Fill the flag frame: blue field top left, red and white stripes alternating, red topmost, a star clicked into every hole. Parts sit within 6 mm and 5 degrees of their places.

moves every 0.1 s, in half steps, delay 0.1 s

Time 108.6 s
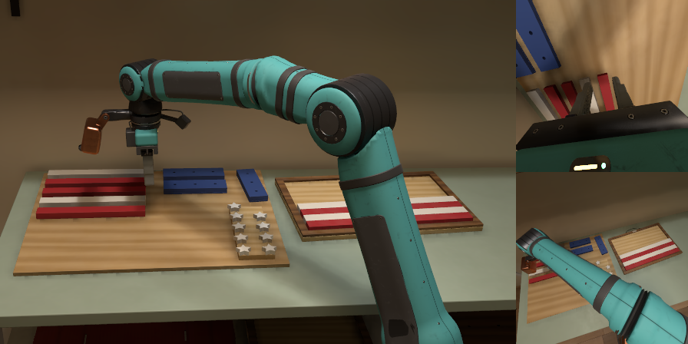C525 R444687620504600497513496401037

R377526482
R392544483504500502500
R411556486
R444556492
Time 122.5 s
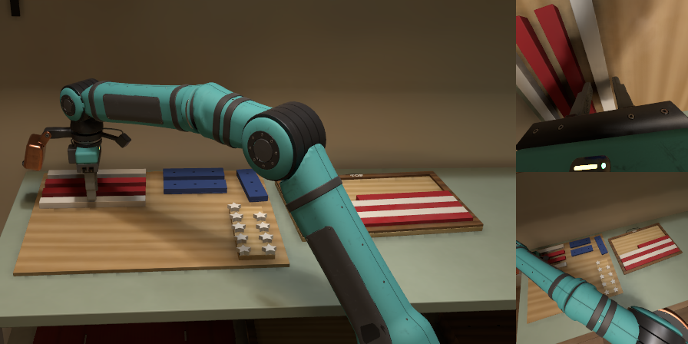C525 R413702628503600500511500401037

R503514499
R503506499
hold
hold
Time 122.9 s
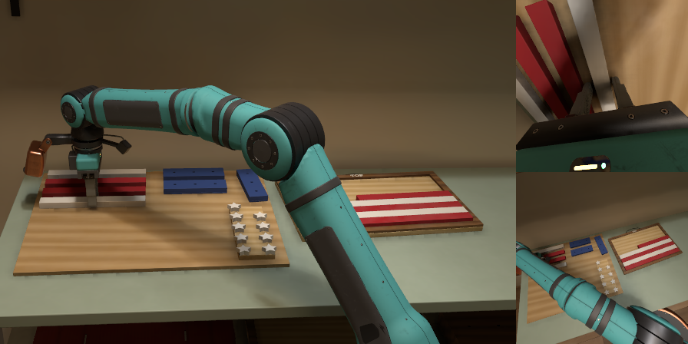C525 R413706628503600500511500401037

R501496498500500500485
hold
hold
hold
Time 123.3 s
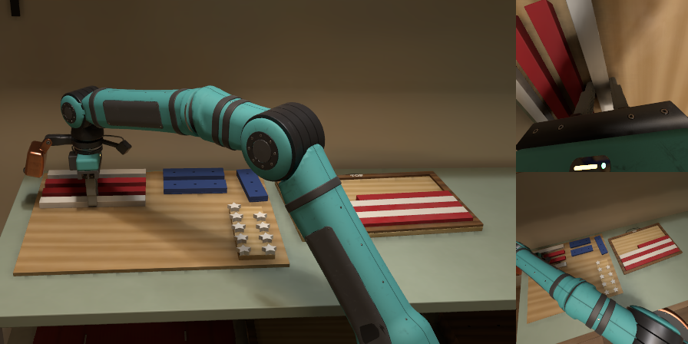C525 R413706628503600500511500401027

R502496496500500500492
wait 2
R501496498
R501494498
R503478499
R509460500
R529432504
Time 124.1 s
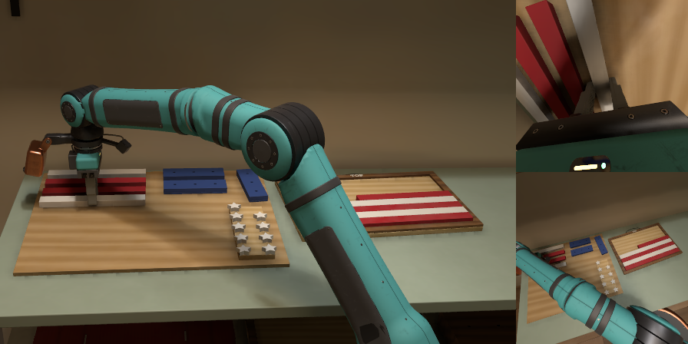C525 R413704628503600500511500401027

R554418505
R582416510
R604428512
R620450516496498498500
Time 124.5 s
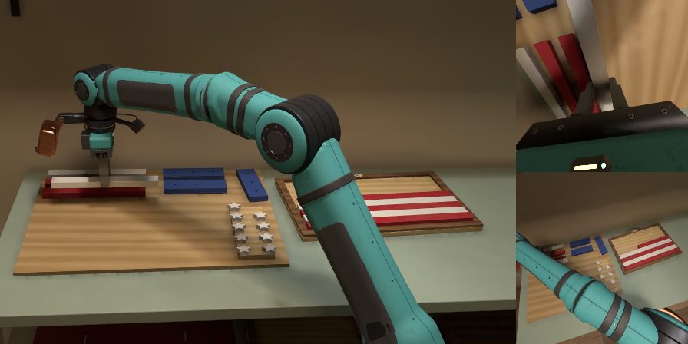C525 R423692630503600500511500401027

R627470515494498499500
R631484515492498498500
R631492515494498499500
R631494515494498499500
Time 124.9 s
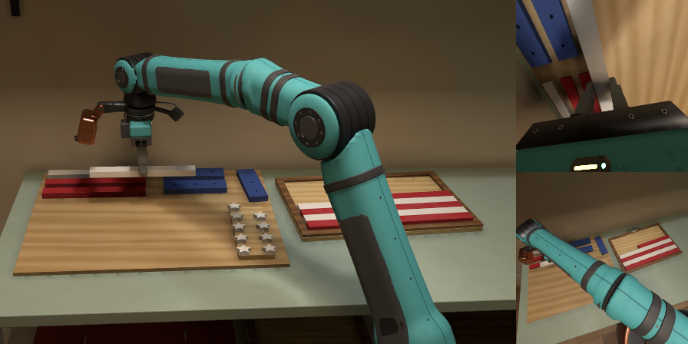C525 R445687633503600496512496401027

R633496516494500499500
R633496516495500497500
R633496516495500497500
R633496516495498497500
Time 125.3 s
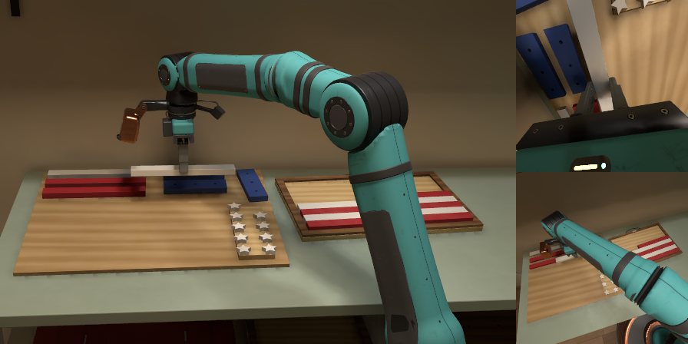C525 R468687636503600493513493401027

R633494516495498497500
R633496516495498497500
R633496516495500497500
R632496518494500499500
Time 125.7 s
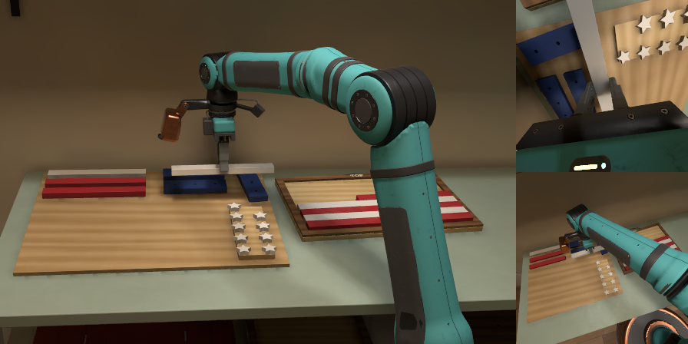C525 R491686639505599489514489402027

R632496518
R632496518496498498500
R633496516495498497500
R633494516495498497500
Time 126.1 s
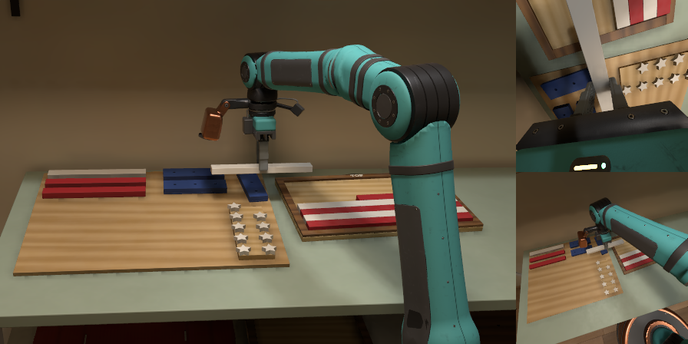C525 R515687643505599486514486402027

R633496516495500497500
R633496516495500497500
R631496515494498499500
R631496515494498499500
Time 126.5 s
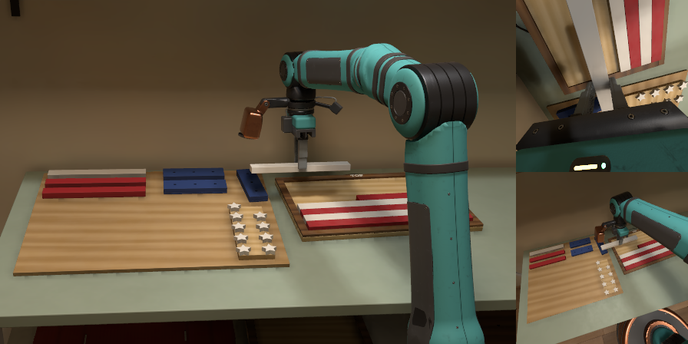C525 R538686646506598483515482403027

R633496516495498497500
R632496518495500497500
R632496518495498497500
R632498518494498499500
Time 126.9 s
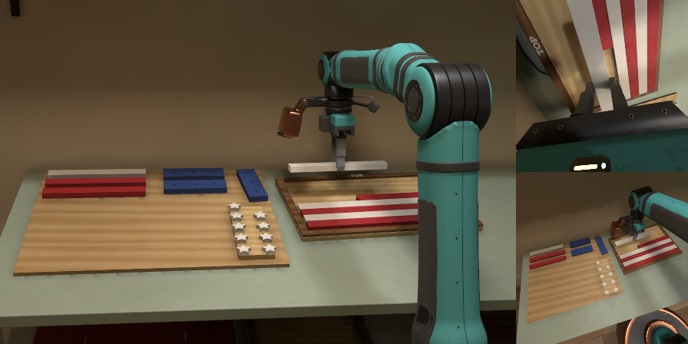C525 R561686649506598479516478404027

R633502516492498498500
R631510515
R627522515
R610538513499500497500
